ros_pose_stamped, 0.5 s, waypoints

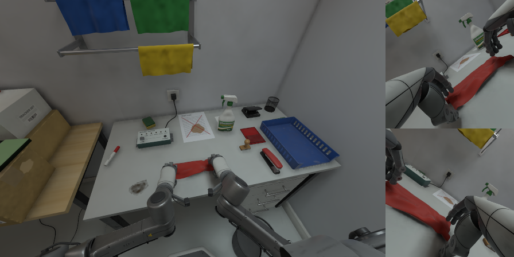R 500 -195 766, 41 0 -91, 91 0 41, 58, tips 11 4 134, 24 79 136, 6 79 135, -11 79 131. L 493 6 766, 40 -7 -91, -90 15 -41, 41, tips 14 -21 134, 25 -78 135, 6 -79 135, -12 -79 131. Base. Head -11 43. Camera 134 -17 1412, 72 -15 -68, -20 -98 0
right_pose: {position: {x: 0.4998, y: -0.1950, z: 0.7655}, orientation: {x: 0.692, y: 0.691, z: 0.149, w: 0.145}}
right_gripper: {position: 0.0581}
right_thumb: {thumb_x: 0.0110, thumb_y: 0.0045, thumb_z: 0.1345}
right_index: {index_x: 0.0245, index_y: 0.0788, index_z: 0.1357}
right_middle: {middle_x: 0.0063, middle_y: 0.0789, middle_z: 0.1354}
right_ring: {ring_x: -0.0114, ring_y: 0.0790, ring_z: 0.1315}
left_pose: {position: {x: 0.4927, y: 0.0059, z: 0.7661}, orientation: {x: -0.631, y: 0.747, z: -0.161, w: 0.132}}
left_gripper: {position: 0.0412}
left_thumb: {thumb_x: 0.0137, thumb_y: -0.0211, thumb_z: 0.1343}
left_index: {index_x: 0.0251, index_y: -0.0782, index_z: 0.1353}
left_middle: {middle_x: 0.0064, middle_y: -0.0787, middle_z: 0.1349}
left_ring: {ring_x: -0.0117, ring_y: -0.0792, ring_z: 0.1315}
base: {forward: 0.0000, left: 0.0000, turn_left: 0.000}
head: {pan: -0.200, tilt: 0.749}

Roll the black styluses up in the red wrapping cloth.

right_pose: {position: {x: 0.4982, y: -0.1969, z: 0.7717}, orientation: {x: 0.697, y: 0.696, z: 0.122, w: 0.123}}
right_gripper: {position: 0.0404}
right_thumb: {thumb_x: 0.0140, thumb_y: 0.0216, thumb_z: 0.1346}
right_middle: {middle_x: 0.0064, middle_y: 0.0777, middle_z: 0.1354}
right_ring: {ring_x: -0.0114, ring_y: 0.0781, ring_z: 0.1315}
left_pose: {position: {x: 0.4913, y: 0.0068, z: 0.7716}, orientation: {x: -0.635, y: 0.752, z: -0.135, w: 0.111}}
left_gripper: {position: 0.0397}
left_thumb: {thumb_x: 0.0139, thumb_y: -0.0223, thumb_z: 0.1340}
left_index: {index_x: 0.0251, index_y: -0.0784, index_z: 0.1354}
left_middle: {middle_x: 0.0064, middle_y: -0.0788, middle_z: 0.1349}
left_ring: {ring_x: -0.0117, ring_y: -0.0793, ring_z: 0.1314}
base: {forward: 0.0000, left: -0.0001, turn_left: 0.000}
head: {pan: -0.210, tilt: 0.746}
